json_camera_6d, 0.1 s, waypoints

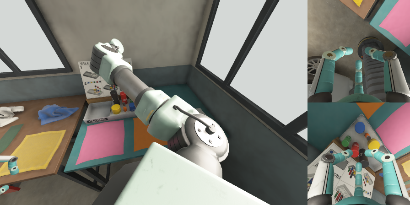R -221 -130 738, 0 74 67, -87 33 -37, 36, tips 0 -26 147, 22 13 146, -22 13 147. L -500 261 340, 0 74 67, 26 -64 72, 36, tips 0 26 147, 22 -13 146, -22 -13 146. Base. Head -60 42. Camera 664, 0 -74 -67
{"right": {"position": [-0.221, -0.130, 0.738], "rotation": [0.497, 0.583, -0.643, -0.868, 0.330, -0.372], "gripper": 0.036, "thumb": [0.000, -0.026, 0.147], "index": [0.022, 0.013, 0.146], "middle": [-0.022, 0.013, 0.147]}, "left": {"position": [-0.500, 0.261, 0.340], "rotation": [-0.965, -0.179, 0.194, 0.264, -0.644, 0.718], "gripper": 0.036, "thumb": [0.000, 0.026, 0.147], "index": [0.022, -0.013, 0.146], "middle": [-0.022, -0.013, 0.146]}, "base": [0.000, 0.000, 0.000], "head": [-1.047, 0.732]}

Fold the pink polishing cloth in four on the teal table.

{"right": {"position": [-0.220, -0.130, 0.739], "rotation": [0.497, 0.583, -0.643, -0.867, 0.331, -0.371], "gripper": 0.036, "thumb": [0.000, -0.026, 0.147], "index": [0.023, 0.013, 0.147], "middle": [-0.022, 0.013, 0.147]}, "left": {"position": [-0.499, 0.260, 0.341], "rotation": [-0.965, -0.179, 0.194, 0.264, -0.644, 0.718], "gripper": 0.036, "thumb": [0.000, 0.027, 0.146], "index": [0.022, -0.013, 0.146], "middle": [-0.022, -0.013, 0.146]}, "base": [0.013, 0.016, -0.064], "head": [-1.047, 0.732]}
